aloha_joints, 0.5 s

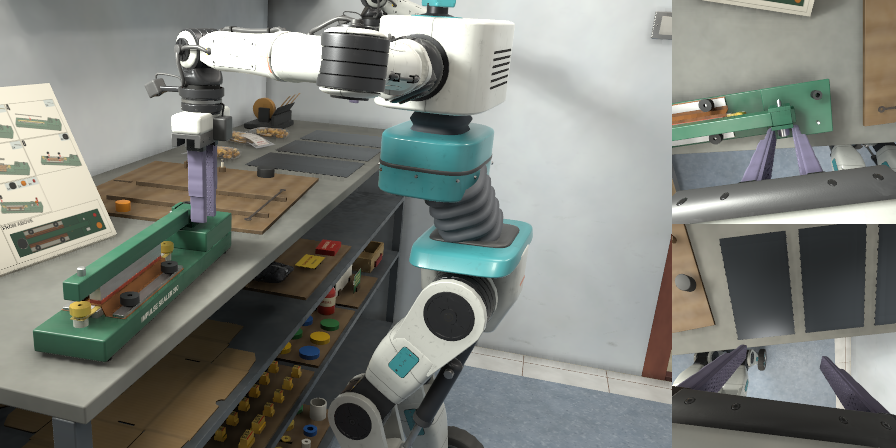R joints 105 80 -82 113 -78 110 -138, 360 -399 197, 0 0 -100, -13 -99 0, 128. L joints 62 102 -61 121 96 -89 33, 299 461 95, -1 0 -100, 21 -98 0, 29. Torso joints 326. Base. Camera -323 1362 428, 37 -88 -30, -91 -41 5
[1.081, 1.775, -1.068, 2.112, 1.670, -1.550, 0.574, 0.22, 1.836, 1.405, -1.439, 1.976, -1.370, 1.912, -2.407, 1.00, 0.326, 0.000, 0.000, 0.000]

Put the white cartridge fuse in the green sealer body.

[1.109, 1.755, -1.001, 2.104, 1.707, -1.638, 0.586, 0.22, 1.836, 1.404, -1.440, 1.975, -1.370, 1.912, -2.407, 1.00, 0.326, 0.000, 0.000, 0.000]
